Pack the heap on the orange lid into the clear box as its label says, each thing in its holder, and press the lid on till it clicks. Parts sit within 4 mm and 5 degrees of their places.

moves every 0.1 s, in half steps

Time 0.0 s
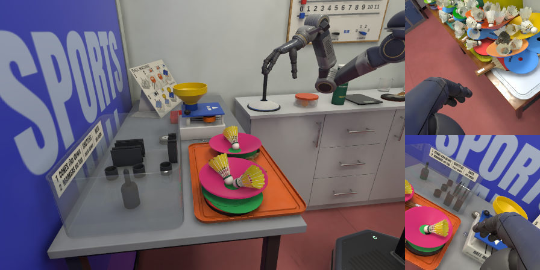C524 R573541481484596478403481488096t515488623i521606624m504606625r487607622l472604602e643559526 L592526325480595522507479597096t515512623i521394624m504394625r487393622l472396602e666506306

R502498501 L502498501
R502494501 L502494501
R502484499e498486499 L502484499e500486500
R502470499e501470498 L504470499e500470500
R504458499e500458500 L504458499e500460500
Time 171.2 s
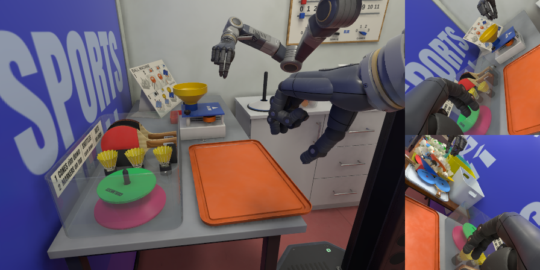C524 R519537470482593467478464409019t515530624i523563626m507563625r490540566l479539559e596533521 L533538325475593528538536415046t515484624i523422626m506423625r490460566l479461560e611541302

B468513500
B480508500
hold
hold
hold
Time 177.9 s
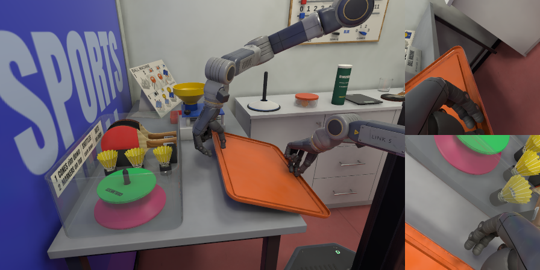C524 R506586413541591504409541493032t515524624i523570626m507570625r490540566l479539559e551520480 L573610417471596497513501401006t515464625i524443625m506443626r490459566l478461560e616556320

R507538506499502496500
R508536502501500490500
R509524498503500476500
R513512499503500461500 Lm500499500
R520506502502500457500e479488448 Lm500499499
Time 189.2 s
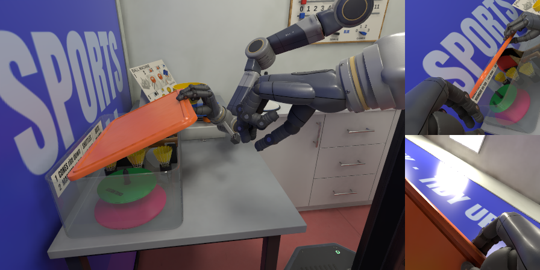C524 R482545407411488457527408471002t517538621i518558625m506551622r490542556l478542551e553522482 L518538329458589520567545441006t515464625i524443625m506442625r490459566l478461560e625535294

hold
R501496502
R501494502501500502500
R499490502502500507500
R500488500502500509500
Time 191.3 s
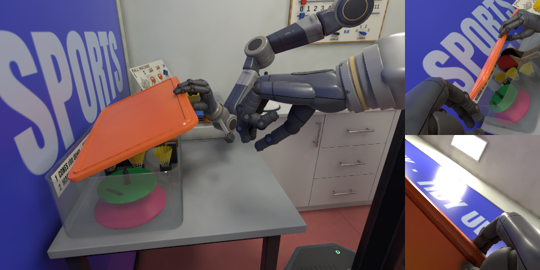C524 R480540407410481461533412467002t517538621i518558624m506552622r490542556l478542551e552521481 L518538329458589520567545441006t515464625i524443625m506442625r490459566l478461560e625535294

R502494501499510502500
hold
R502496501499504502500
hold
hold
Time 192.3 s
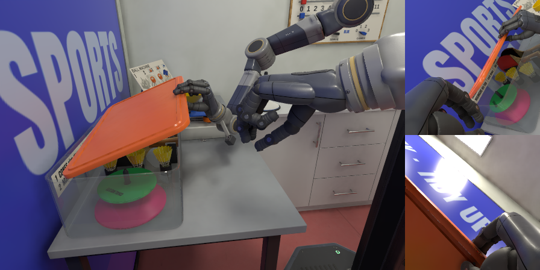C524 R480540406407481469530412464002t517538621i518558624m506552622r490542556l478542551e552522481 L518538329458589520567545441006t515464625i524443625m506442625r490459566l478461560e625535294

R501504502498504501500
R502504501497502503500
R502506501495502503500
R501506502493502502500
R503506503495502503500
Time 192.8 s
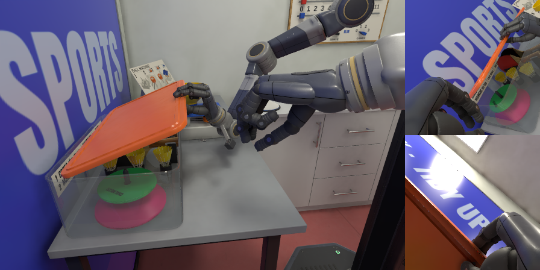C524 R480542406406479472530410467002t517538621i518558624m506552622r490542556l478542551e553525478 L518538329458589520567545441006t515464625i524443625m506442625r490459566l478461560e625535294

R503504503497502503500m498497499
Rm498495498
Rm499493497
Ri501494498m500490495
Rm502488494
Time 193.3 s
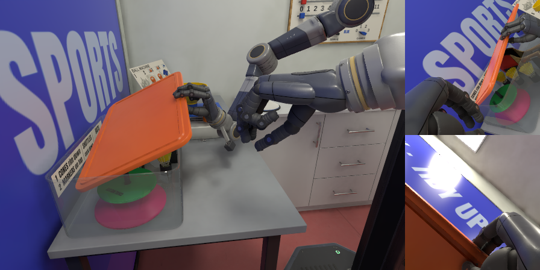C524 R480543407406478473530410468002t515539621i518559624m501553624r490542556l478542551e553526477 L518538329458589520567545441006t515464625i524443625m506442625r490459566l478461560e625535294

R502498501499500502500m503485491
R501496502
R503492503499500504500
R504488501
R502490501499500504500
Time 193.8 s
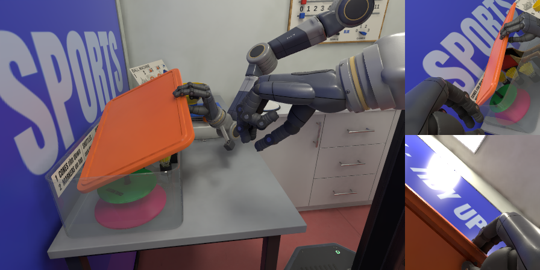C524 R480541407407477473532411468002t516539621i518558624m505553624r490542556l478542551e553526477 L518538329458589520567545441006t515464625i524443625m506442625r490459566l478461560e625535294

R503494503497498503500
R504500501497496503500
R504502501497496503500
R504500501497498503500
R504500501
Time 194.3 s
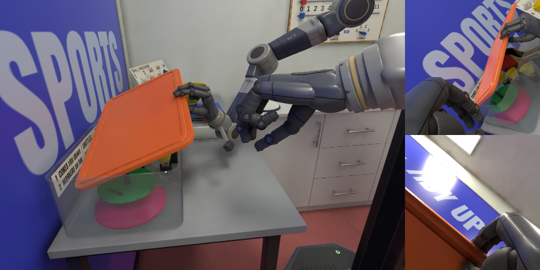C524 R480542407408474472534411471002t516539621i518558624m505553624r490542556l478542551e553527475 L518538329458589520567545441006t515464625i524443625m506442625r490459566l478461560e625535294

hold
hold
hold
R501492502498500501500
R501486502496500501500
R504482501494502500500
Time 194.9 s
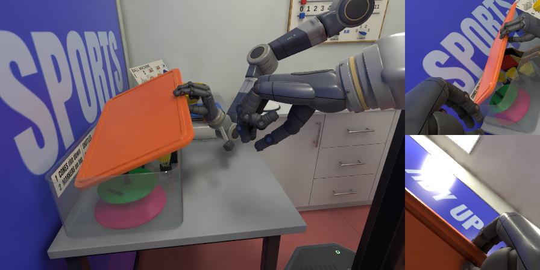C524 R480541407407474472534410472002t516539621i518558624m505553624r490542556l478542551e553527475 L518538329458589520567545441006t515464625i524443625m506442625r490459566l478461560e625535294

R504482501491504502500
R504478501491504502500
R504476501491502502500m499495496
R502476501491504502500m499492494
R502478501489504501500m500490493
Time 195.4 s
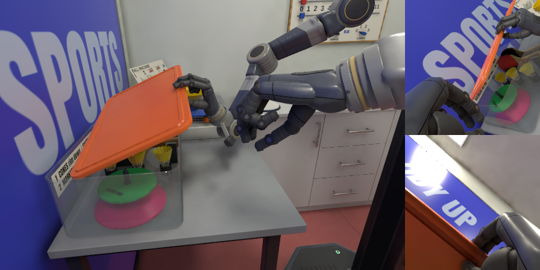C524 R480535407406473478532408478002t515539621i518558624m503555624r490542556l478542551e553527475 L518538329458589520567545441006t515464625i524443625m506442625r490459566l478461560e625535294

R504484501489502503500m502487491
R504492501488500505500m503484489
R502496501490500505500
R503498503492500506500
R503496503493500504500
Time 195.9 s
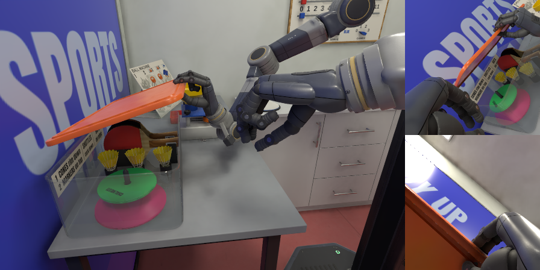C524 R480533406407468481535407487002t516539621i518558624m504553622r490542556l478542551e553529471 L518538329458589520567545441006t515464625i524443625m506442625r490459566l478461560e625535294

R503496503495500503500
R504498501
hold
hold
hold
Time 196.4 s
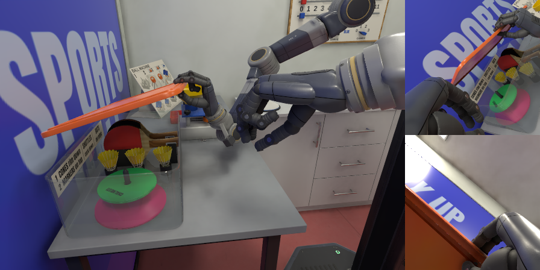C524 R480533406407467482535407489002t516539621i518558624m504553622r490542556l478542551e553529470 L518538329458589520567545441006t515464625i524443625m506442625r490459566l478461560e625535294

hold
hold
hold
hold
R501502504
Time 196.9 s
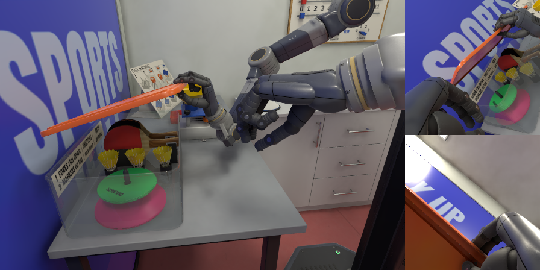C524 R480533406407467482535407489002t516539621i518558624m504552622r490542556l478542551e553529470 L518538329458589520567545441006t515464625i524443625m506442625r490459566l478461560e625535294

R499508504
R499514502
R499516502
R499516502
R499516502
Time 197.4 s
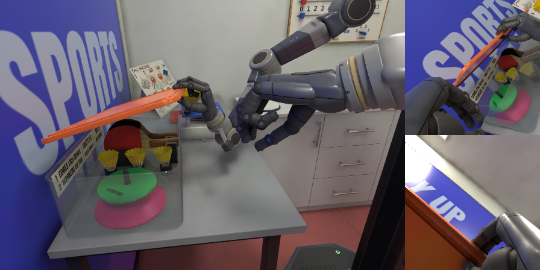C524 R479538407407467482535407489002t516539621i518558624m504553622r490542556l478542551e554532467 L518538329458589520567545441006t515464625i524443625m506442625r490459566l478461560e625535294

R501516502
R504516501
R506516502
R508516502
R507512504498498501500
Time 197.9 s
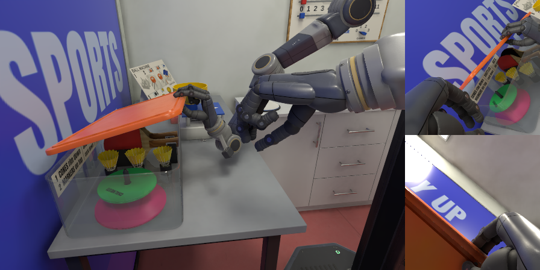C524 R479543406407467482535407489002t516539621i518558624m504553622r490542556l478542551e556535463 L518538329458589520567545441006t515464625i524443625m506442625r490459566l478461560e625535294

R507510504
R505510504m500497499
R506506502500500500500m500495499
R504502501i499495498m501492498
Rm501487495
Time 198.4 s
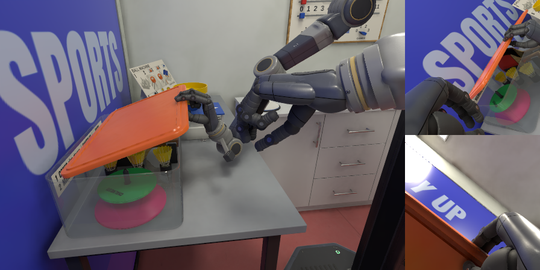C524 R480546407407467481535407490002t515540620i518558624m504554624r490542556l478542551e557536461 L518538329458589520567545441006t515464625i524443625m506442625r490459566l478461560e625535294

Ri500494497m501485492
Rm501483490
hold
R505500504499500496500
R507504504498498491500
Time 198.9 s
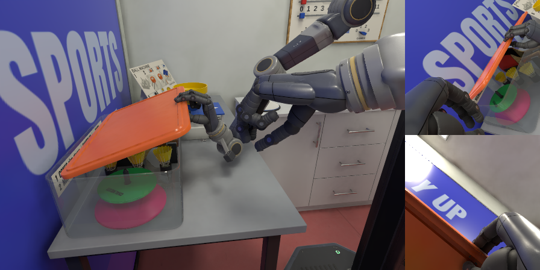C524 R480546407407469482533406490001t515539621i517557623m504553624r490542556l478542551e557536462 L518538329458589520567545441006t515464625i524443625m506442625r490459566l478461560e625535294

R509510505498498485500
R512516503498498479500
R513524504496498476500m500498497
R513528504497498474500m500497495
R512528503499498475500
